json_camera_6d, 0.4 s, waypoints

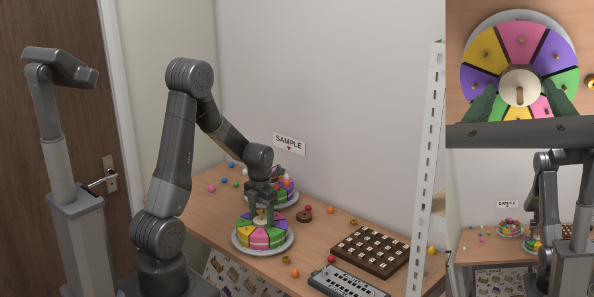R 127 227 1694, 6 91 41, 66 27 -70, 67. Base. Camera 999, -7 -91 -41
{"arm": {"position": [0.127, 0.227, 1.694], "rotation": [0.750, -0.314, 0.583, 0.659, 0.268, -0.703], "gripper": 0.067}, "base": [0.000, 0.000, 0.000]}

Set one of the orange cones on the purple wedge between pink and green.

{"arm": {"position": [0.134, 0.192, 1.650], "rotation": [0.749, -0.321, 0.579, 0.659, 0.269, -0.703], "gripper": 0.038}, "base": [0.000, 0.000, 0.000]}
